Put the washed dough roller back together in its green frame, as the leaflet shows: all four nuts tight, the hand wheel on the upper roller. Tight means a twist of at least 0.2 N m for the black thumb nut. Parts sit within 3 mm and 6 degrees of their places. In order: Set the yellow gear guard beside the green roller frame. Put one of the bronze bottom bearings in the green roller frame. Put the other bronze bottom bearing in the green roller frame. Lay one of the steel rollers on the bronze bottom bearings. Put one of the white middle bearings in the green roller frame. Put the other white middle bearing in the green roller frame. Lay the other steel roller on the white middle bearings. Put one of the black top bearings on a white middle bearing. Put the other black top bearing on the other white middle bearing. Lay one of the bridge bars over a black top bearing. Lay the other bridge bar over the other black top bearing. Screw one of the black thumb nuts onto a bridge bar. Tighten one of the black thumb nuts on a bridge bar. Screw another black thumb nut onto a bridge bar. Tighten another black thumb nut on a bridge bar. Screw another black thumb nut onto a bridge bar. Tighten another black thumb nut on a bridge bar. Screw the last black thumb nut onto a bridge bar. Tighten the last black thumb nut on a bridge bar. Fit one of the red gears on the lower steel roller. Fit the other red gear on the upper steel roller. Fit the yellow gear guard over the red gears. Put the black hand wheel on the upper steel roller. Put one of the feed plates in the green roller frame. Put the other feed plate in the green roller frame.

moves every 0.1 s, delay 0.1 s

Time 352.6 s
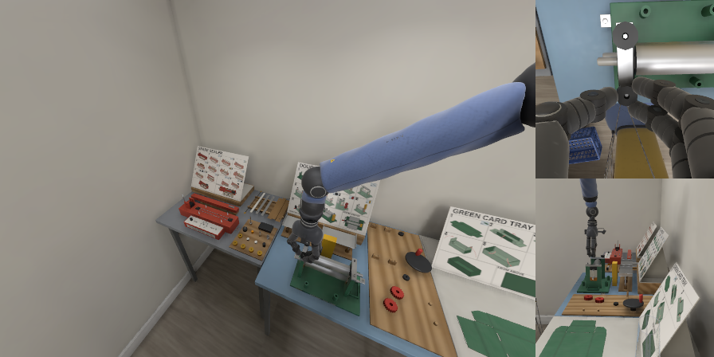C534 R536663356500600499583500444012t500481676i515517678m485515677e615510324

R500499500500548500500e512516499
R500499500500549500500
R500499499500549499500
R500499499499549499500e510516500
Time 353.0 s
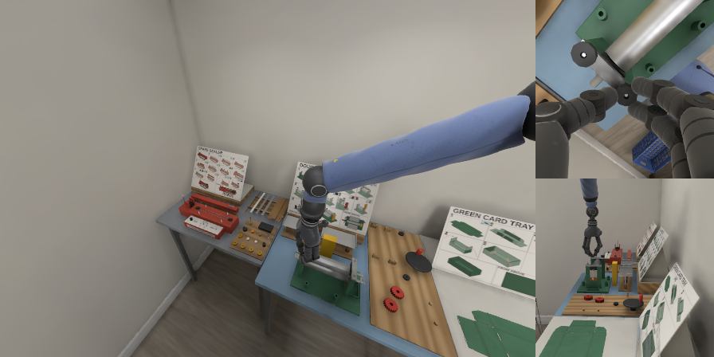C534 R536663356500600500516500401012t500481676i515517678m485515677e621518323

R501499499499549500500
R501499499500548499500e511515499
R501499498500549499500
R500499498500548499500e510515499
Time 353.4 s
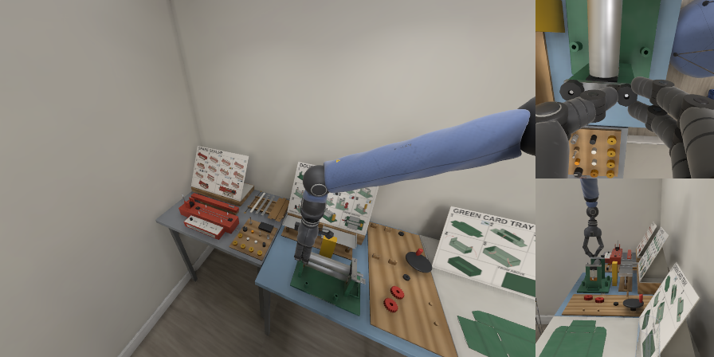C534 R537663356500600500454500411012t500481676i515517678m485515677e624522323

R500499498499549500500
R500499497499549500500e507515499
R500499497499548499500
R499499497500549499500e507513499
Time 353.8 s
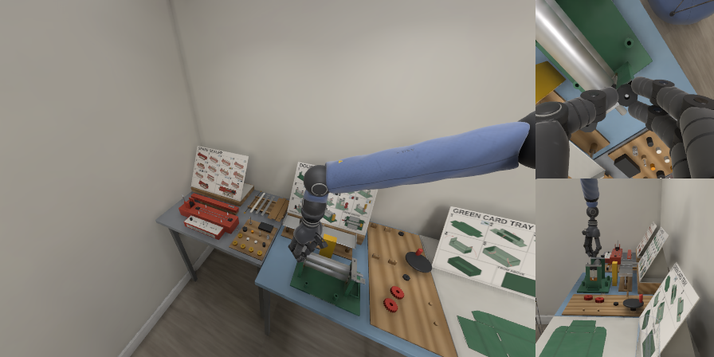C534 R537663356500600500406500466012t500481676i515517678m485515677e628529322

R499499496500549499500
R499498496499548500500
R498499497499548500500e506514499
R497499497500548499500
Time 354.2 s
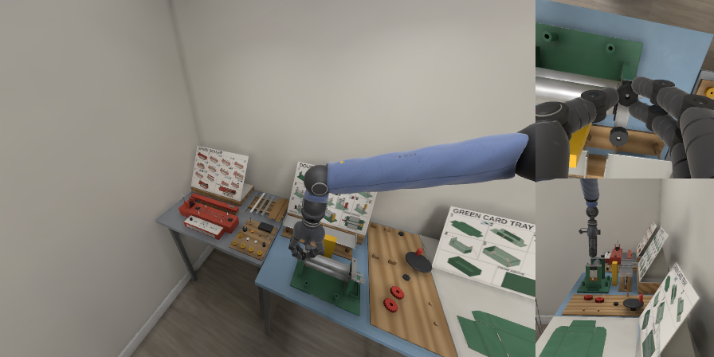C534 R537663356500600500411500546012t500482676i515517679m485516677e631536322

R497498497500548499500
R497499497499549500500e504513499
R497499498499548500500
R497498498500541500500e499497500
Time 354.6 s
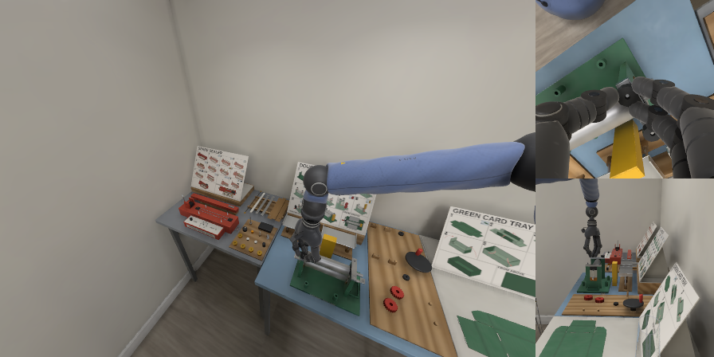C534 R537663355500600500455500589012t500482676i515517679m485516677e632540322

R497498498500533500500e494487501
R497499498500519499500
R497498499500507500500
hold
